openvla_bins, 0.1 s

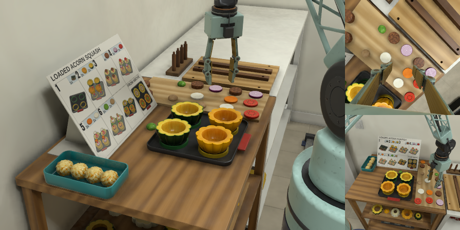R 180 -145 1555, 0 88 47, 97 -11 22, 76. Base. Camera 713, 0 -88 -48

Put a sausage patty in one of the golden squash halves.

141 127 135 128 127 127 95 128 128 128
